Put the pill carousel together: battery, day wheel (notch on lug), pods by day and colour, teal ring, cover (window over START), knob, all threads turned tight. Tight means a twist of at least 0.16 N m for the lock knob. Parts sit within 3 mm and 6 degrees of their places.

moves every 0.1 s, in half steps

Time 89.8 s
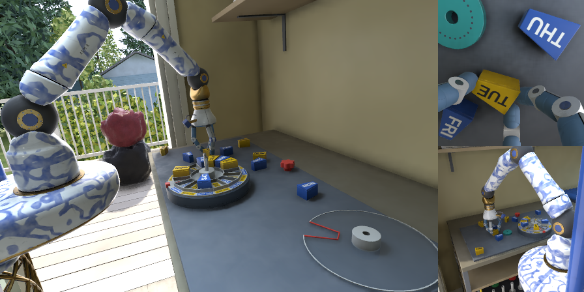C517 R484567477500600500456500590032t500454647i511507647m489507648e434453437

hold
hold
R499492496
R496484489500498500500
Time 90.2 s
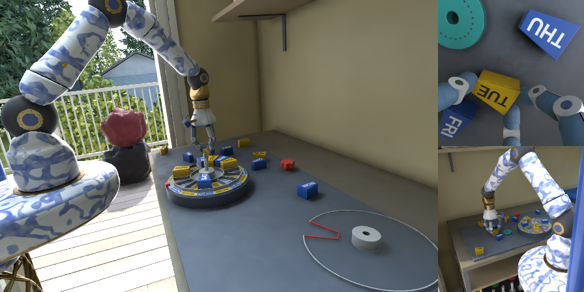C517 R484567477500600500456500590032t500454647i511507646m489507647e434452437

R493470466500496500500
R489456442500494502500
R484444418500494502500
R482440406500492500500
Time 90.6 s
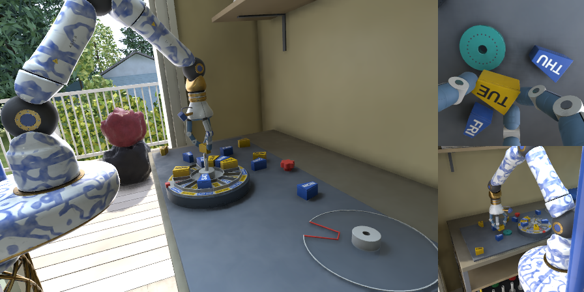C517 R482558465500600500453500588032t500454647i511507646m489507647e428444428

R481450401498490500500
R482462399498492502500
R482478398498492502500
R482490399498490500500
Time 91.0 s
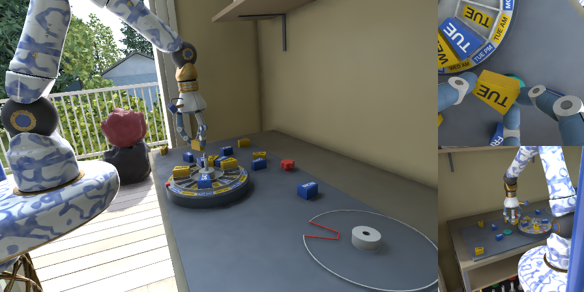C517 R478549445500600500448500585032t500454647i511507646m489507647e418437416

R483498414498492500500
R486500433498494502500
R493506459
R498510481
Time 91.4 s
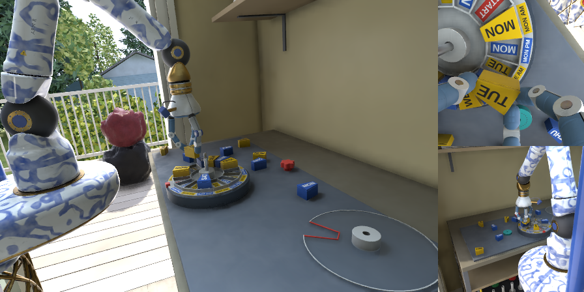C517 R475549427500600500443501582032t500454647i511507646m489507647e414434411

hold
hold
hold
R500514500
